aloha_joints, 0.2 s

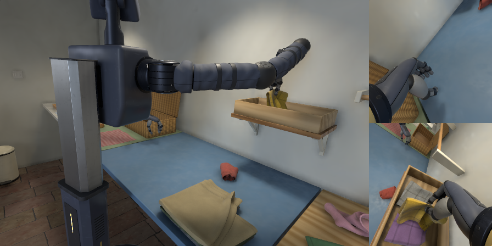R joints 93 57 -61 48 100 -100 -64, 577 -490 453, -1 -7 -100, 50 86 -7, 0, tips 13 31 124, 18 45 123, 7 45 63, -10 43 56, -22 42 51. L joints 90 50 -134 98 8 -8 82, 537 204 108, 10 -10 -99, -75 65 -14, 37, tips 15 -21 124, 21 -73 125, 4 -73 125, -13 -73 121, -28 -75 109. Torso joints 816. Base. Camera -486 -649 556, 82 50 -27, 53 -84 5
[1.564, 0.864, -2.332, 1.713, 0.133, -0.136, 1.430, 0.39, 0.015, -0.021, 0.124, 0.021, -0.073, 0.125, 0.004, -0.073, 0.125, -0.013, -0.073, 0.121, -0.028, -0.075, 0.109, 1.625, 0.988, -1.070, 0.831, 1.753, -1.748, -1.117, 0.00, 0.013, 0.031, 0.124, 0.018, 0.045, 0.123, 0.007, 0.045, 0.063, -0.010, 0.043, 0.056, -0.022, 0.042, 0.051, 0.816, 0.000, 0.000, 0.000]

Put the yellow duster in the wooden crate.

[1.564, 0.865, -2.332, 1.715, 0.133, -0.137, 1.430, 0.39, 0.015, -0.020, 0.124, 0.021, -0.072, 0.125, 0.004, -0.072, 0.125, -0.013, -0.073, 0.121, -0.027, -0.075, 0.109, 1.605, 0.977, -1.069, 0.859, 1.754, -1.740, -1.111, 0.00, 0.018, 0.058, 0.113, 0.023, 0.020, 0.109, 0.007, 0.045, 0.063, -0.010, 0.043, 0.056, -0.021, 0.042, 0.051, 0.816, 0.000, 0.000, 0.000]
